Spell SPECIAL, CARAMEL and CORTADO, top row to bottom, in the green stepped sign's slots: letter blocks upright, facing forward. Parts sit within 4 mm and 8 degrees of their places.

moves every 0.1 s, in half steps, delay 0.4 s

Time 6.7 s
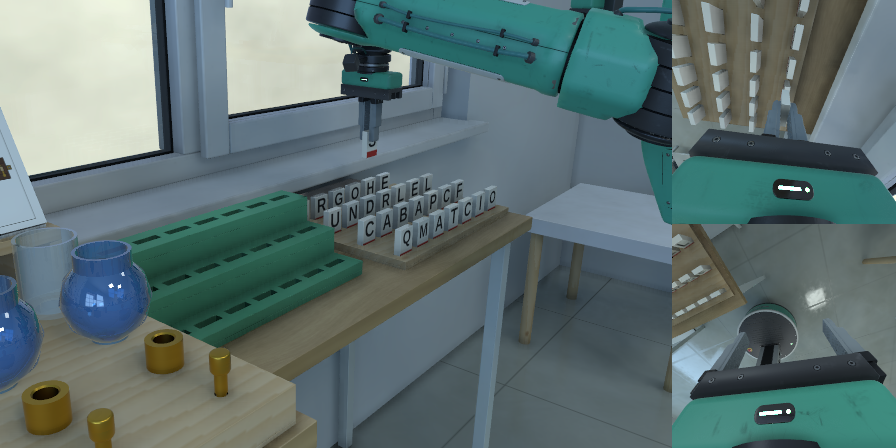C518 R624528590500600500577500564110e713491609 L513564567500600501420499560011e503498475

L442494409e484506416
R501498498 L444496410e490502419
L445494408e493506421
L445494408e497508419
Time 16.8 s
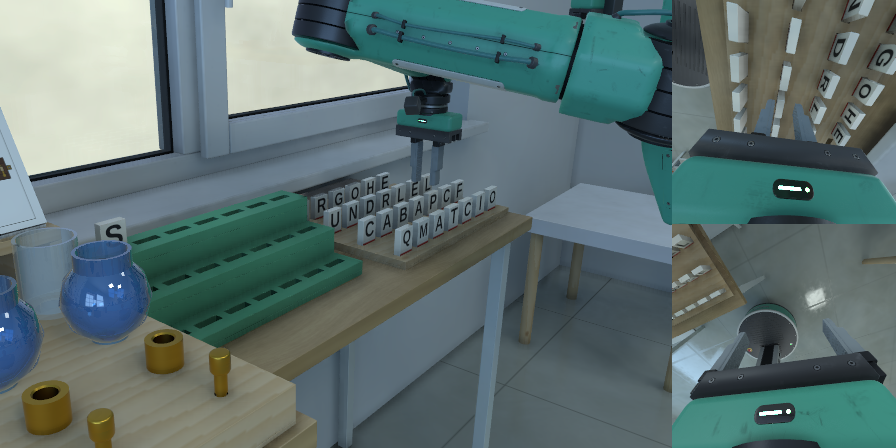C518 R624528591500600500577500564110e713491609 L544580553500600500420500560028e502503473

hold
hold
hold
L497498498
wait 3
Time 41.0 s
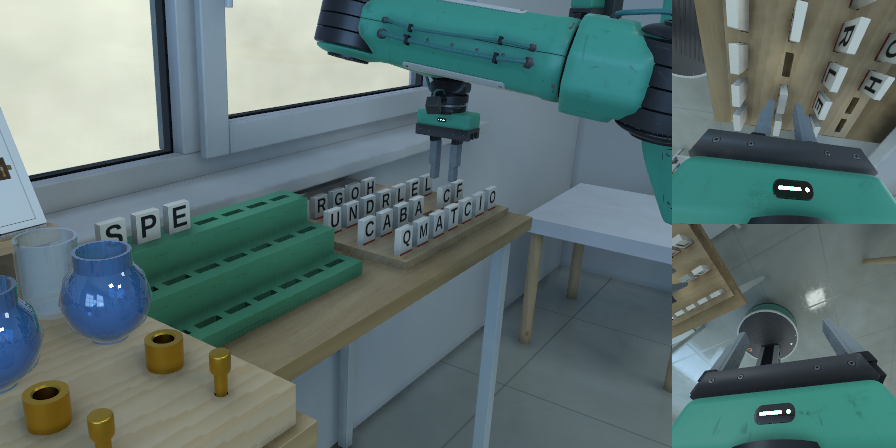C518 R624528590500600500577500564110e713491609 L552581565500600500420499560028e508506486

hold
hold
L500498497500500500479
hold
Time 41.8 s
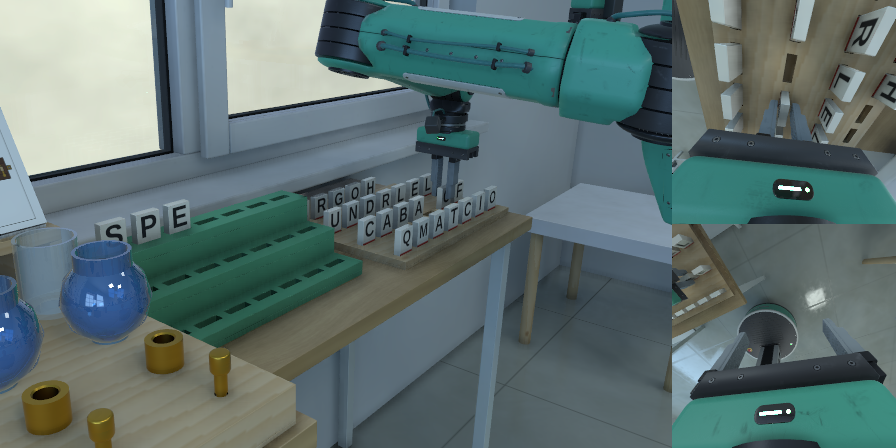C518 R624528590500600500577500564110e713491609 L553589565500600500421500561011e508510487

L500464497e501480498
L493438492e497468488
L482420484e491462473
L460426463e481464450
L439444445e473474431
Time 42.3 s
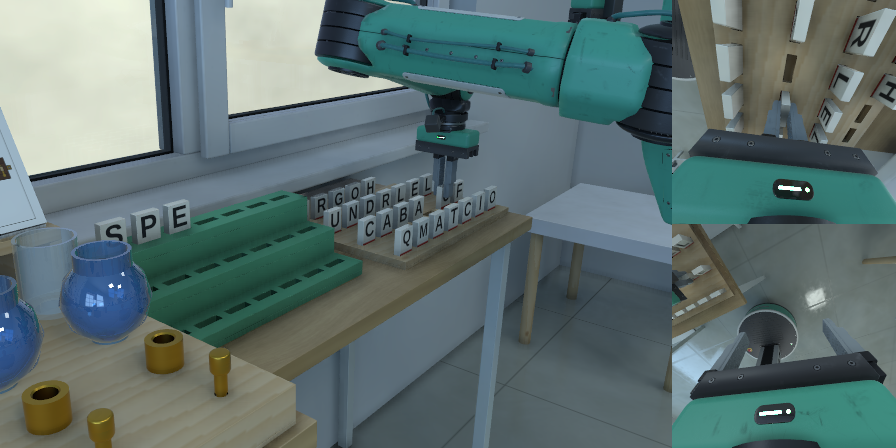C518 R624528591500600500577500564110e713491609 L553587565500600500421500561011e508507487

L424464432e467488413
L417478427e469498410
L416484426e473504408
L417484427e479504410
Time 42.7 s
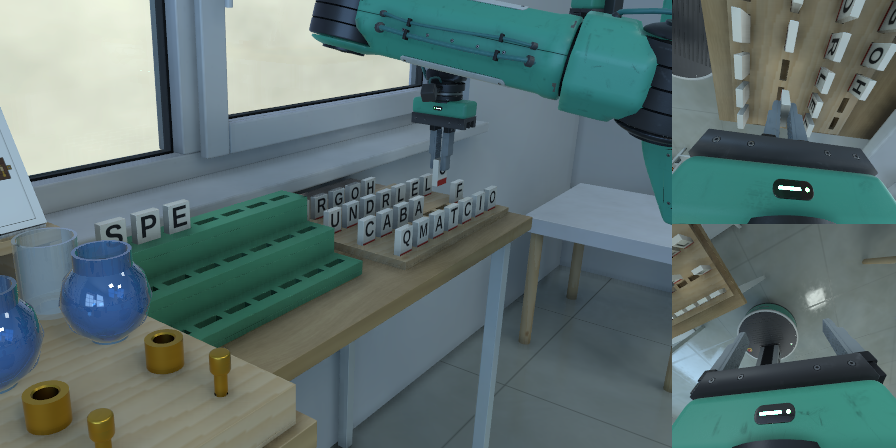C518 R624528591500600500577500564110e713491609 L546572559500600500421499561011e503500476

L417484427e485502412
L417486427e490504413
L417486427e493510415
L418484426e497510419
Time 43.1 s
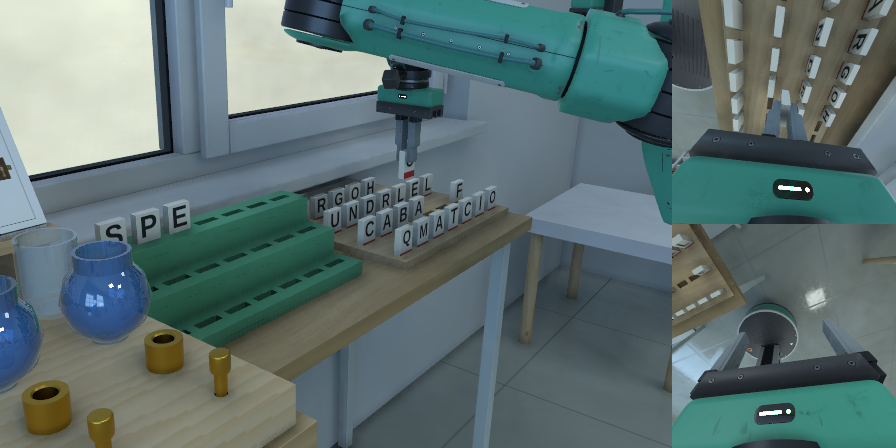C518 R624528590500600500577500564110e713491609 L528567544500600501421500561011e497499454

L421486423e502510420
L422488421e505512422
L423488419e508512425
L426488419e511512427
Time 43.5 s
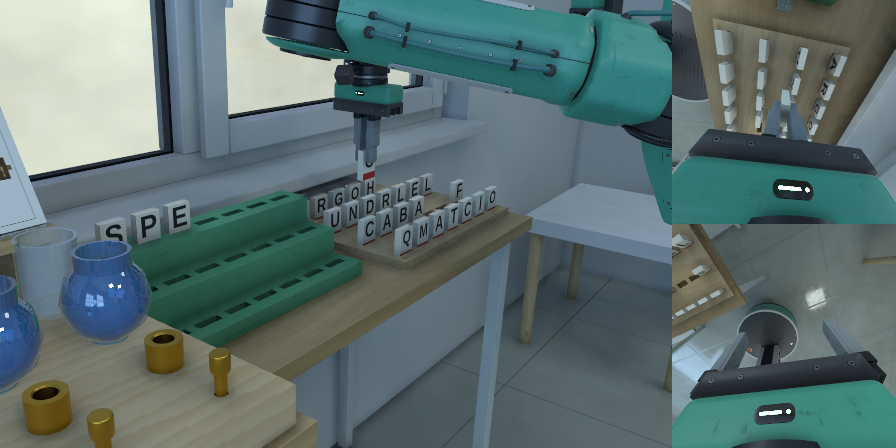C518 R624527590500600500577500564110e713491609 L509564529500600500421500561011e495501435

L426490416e513516431
L429492416e515516436
L433492414e517514440
L432492411
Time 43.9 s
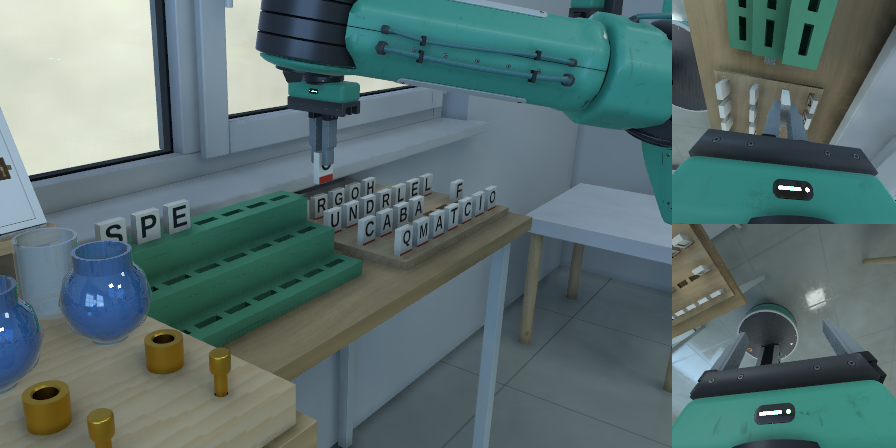C518 R624527590500600500577500564110e713491609 L491562512500600501421500561011e496504416

L432492411
L436494414
L442500421
L449504432
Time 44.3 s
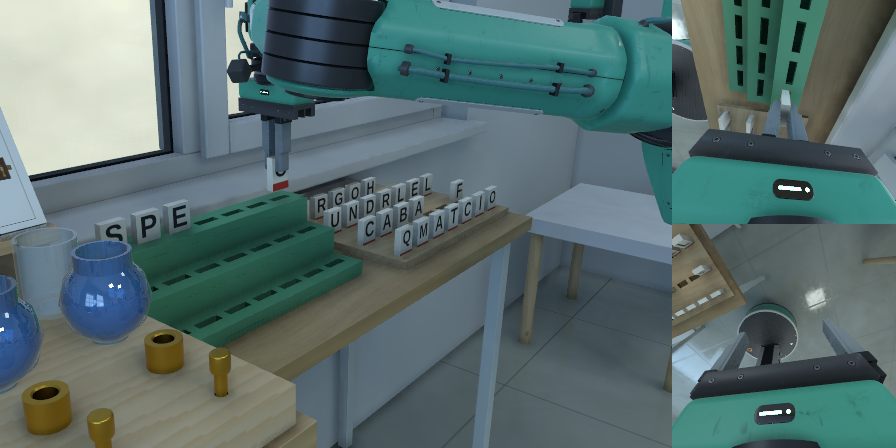C518 R624527590500600500577500564110e713491609 L475560493500600500421500561011e500507401

L466510456
L484512475
L495508491
hold
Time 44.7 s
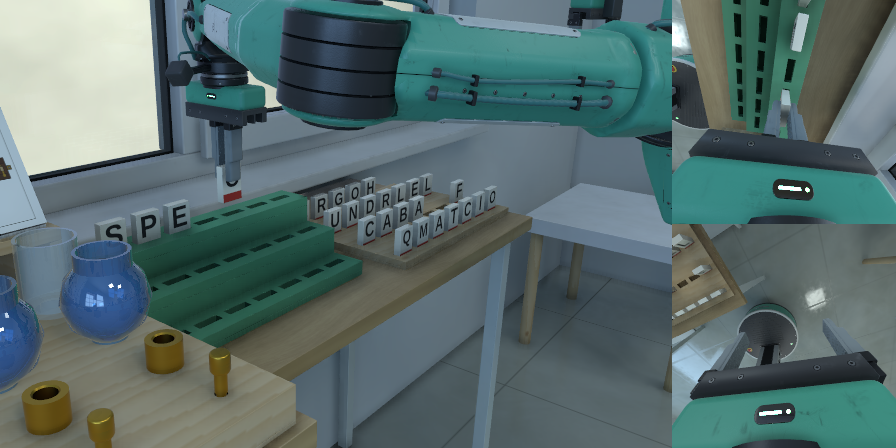C518 R624527590500600500577500564110e713491609 L460560475500600500421500561011e504511392

hold
hold
hold
hold
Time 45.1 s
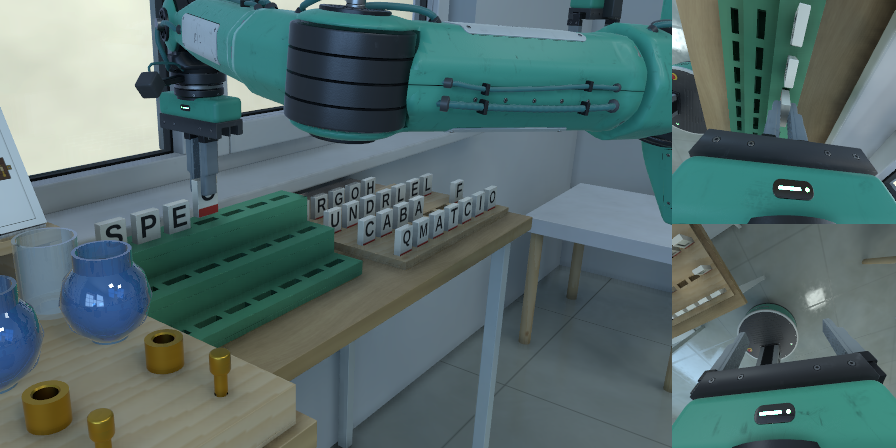C518 R624527590500600500577499564110e713491609 L456563470500600500421500561011e504512391

L506496502
hold
L504496501
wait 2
L503504500
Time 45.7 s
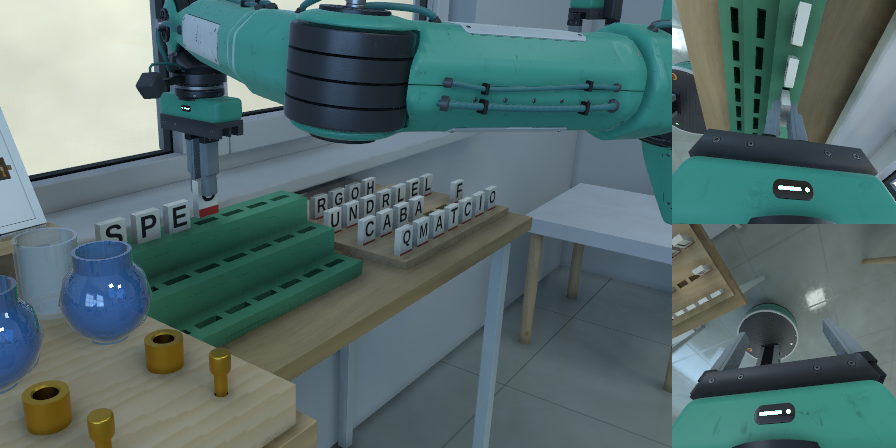C518 R624527590500600500577499564110e713491609 L457563470500600500420500561011e504512391

L500510500
L500518500500498500500
L500522500
L503520500
L503512500
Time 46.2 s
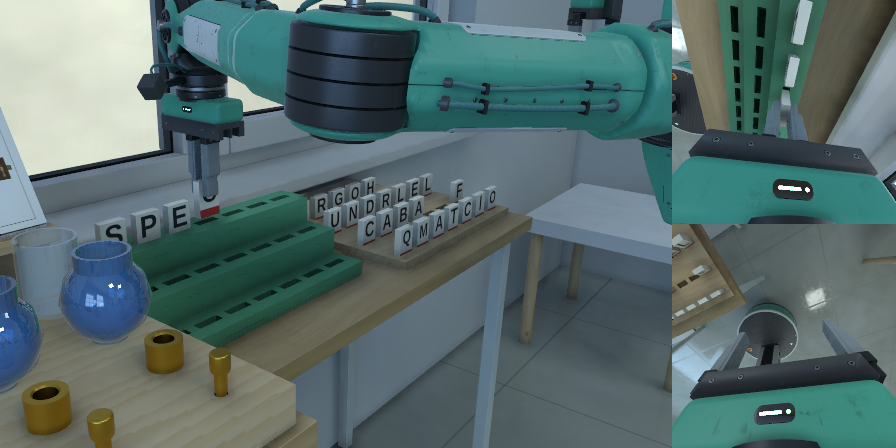C518 R624527590500600500577499564110e713491609 L457564470500600500420500561011e504512391

L503504500
hold
hold
L503500500500500500510
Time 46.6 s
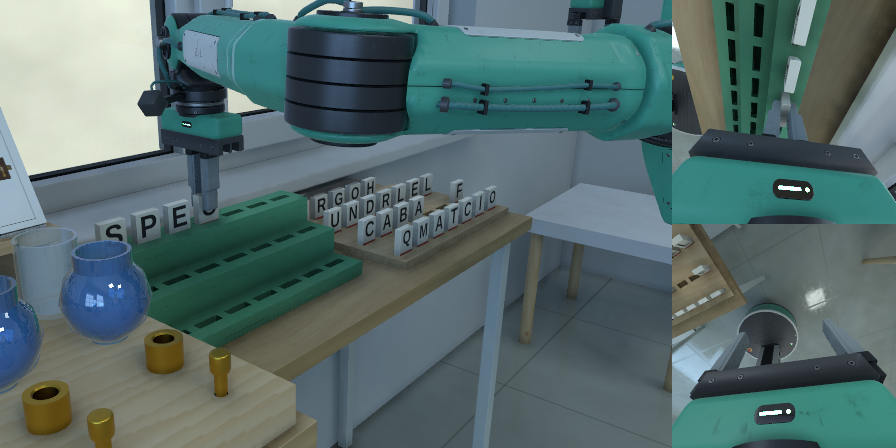C518 R624527590500600500577499564110e713491609 L456568471500600500420500560011e504513391

hold
hold
hold
L501488498
L501474498
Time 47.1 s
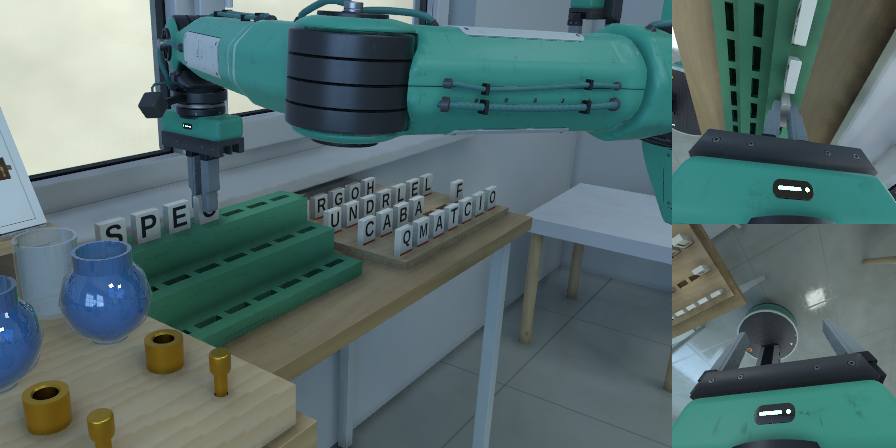C518 R624527590500600500577499564110e713491609 L457569471500600500420500560021e504513391

L506452502e500486503
L511428506e498482506
L525422517e494482513
L547442534e494484513
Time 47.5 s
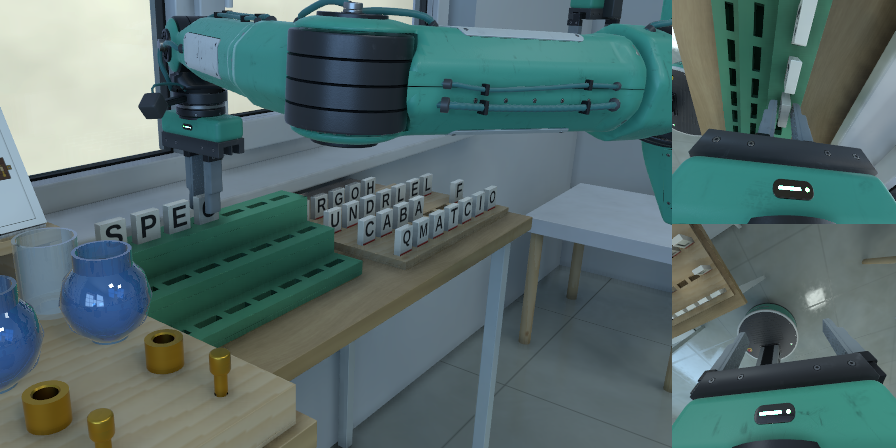C518 R624527590500600500577499564110e713491609 L456567470500600500420500560021e504513391

L564470548500500500507e491484521
L577498558
L585516564
L586520565
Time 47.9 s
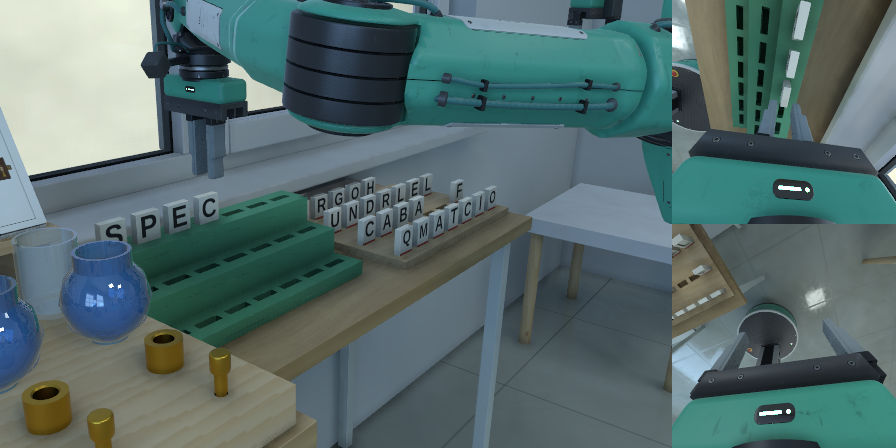C518 R624528590500600501577499564110e713491609 L460554473500600500420500560021e504509392

L585522564
L585522564
L586522565e482482555
L583522566
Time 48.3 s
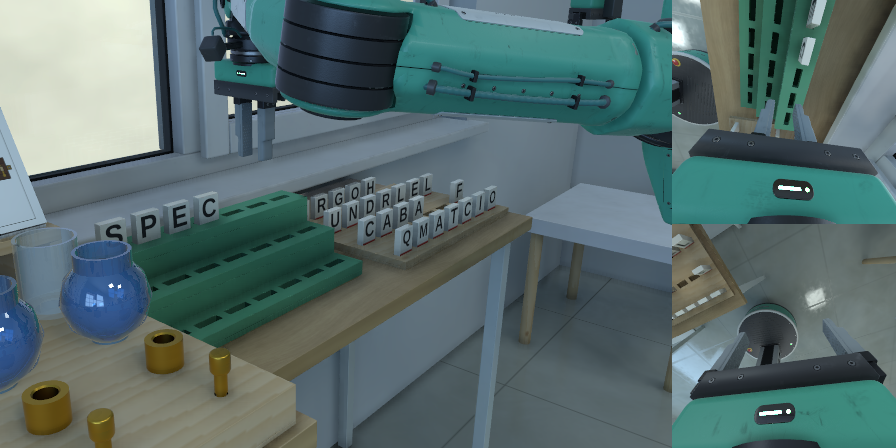C518 R624527590500600500577499564110e713491609 L477554486499600500420500560028e501507398

L585520567
L586522565
L583522563e485488580
L585522564e489484585
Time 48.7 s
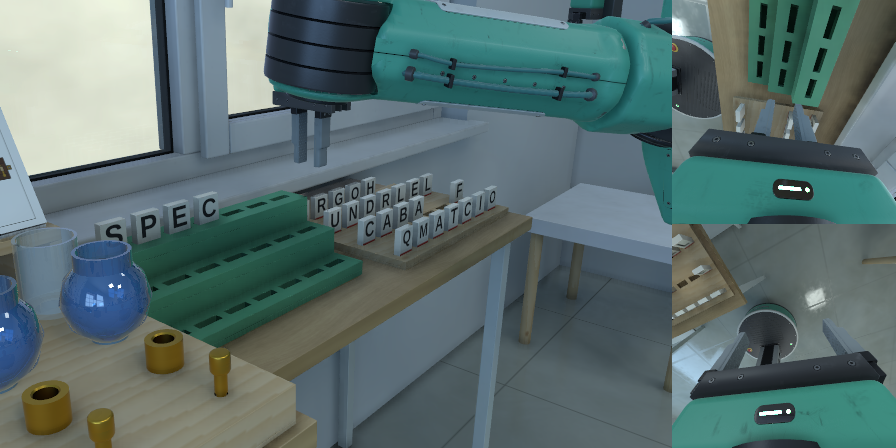C518 R624528590500600501577499564110e713491609 L496559500499600500420500560028e498504409

L585522564e492488591
L585522564e496494596
L585520564e501496600
L583522563e505502601
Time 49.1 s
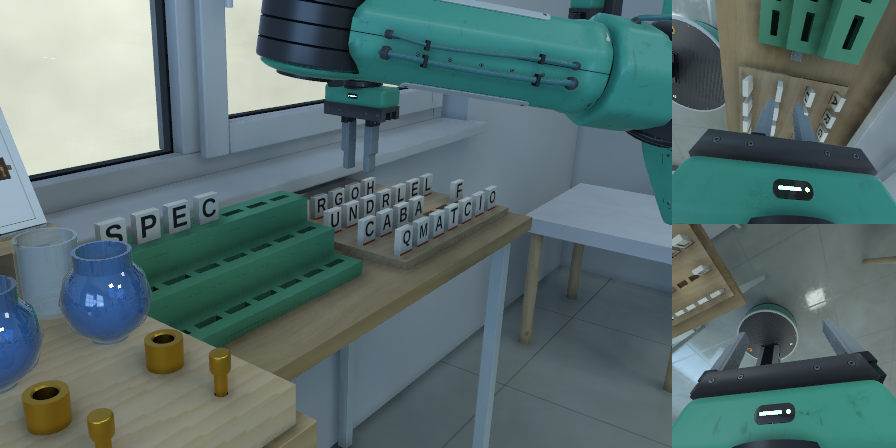C518 R624527590500600500577499564110e713491609 L514564514499600500420500560028e495502427

L585522564e511502603
L583522563e516504602
L583522563e522504601
L583520563e529506602
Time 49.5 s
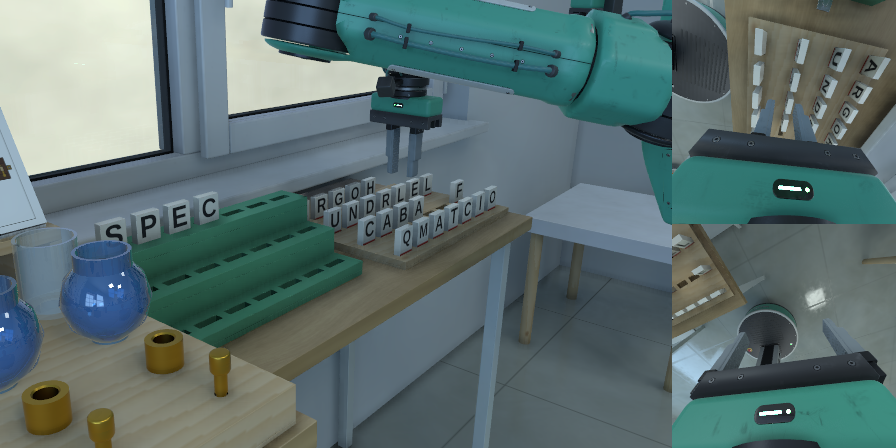C518 R624527590500600500577499564110e713491609 L533570529500600500420500560028e496500448

L580522560e533512597
L570520553e533514584
L555518540e529514566
L534516524e519512540
